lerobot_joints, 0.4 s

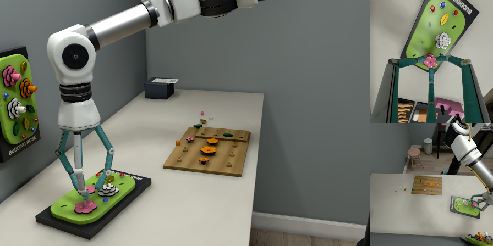R joints 84 5 -108 49 -83 72 52, 631 50 856, 0 0 -100, -99 15 0, 32, tips 0 -23 199, 19 11 199, -19 11 199. Torso joints 422. Base. Camera 243 655 1260, 25 -90 -35, -96 -27 -1
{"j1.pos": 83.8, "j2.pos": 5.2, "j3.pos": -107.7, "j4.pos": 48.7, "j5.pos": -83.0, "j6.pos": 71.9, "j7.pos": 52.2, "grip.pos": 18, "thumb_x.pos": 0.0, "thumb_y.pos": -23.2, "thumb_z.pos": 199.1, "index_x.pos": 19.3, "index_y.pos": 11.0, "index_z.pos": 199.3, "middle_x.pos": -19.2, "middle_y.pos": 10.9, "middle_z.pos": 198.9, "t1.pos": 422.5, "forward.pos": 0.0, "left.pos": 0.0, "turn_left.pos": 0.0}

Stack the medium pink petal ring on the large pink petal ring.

{"j1.pos": 83.0, "j2.pos": 3.9, "j3.pos": -107.7, "j4.pos": 46.8, "j5.pos": -83.1, "j6.pos": 71.3, "j7.pos": 52.2, "grip.pos": 10, "thumb_x.pos": 0.0, "thumb_y.pos": -20.0, "thumb_z.pos": 198.5, "index_x.pos": 15.8, "index_y.pos": 8.6, "index_z.pos": 198.0, "middle_x.pos": -15.0, "middle_y.pos": 8.0, "middle_z.pos": 197.7, "t1.pos": 422.5, "forward.pos": 0.0, "left.pos": 0.0, "turn_left.pos": 0.0}
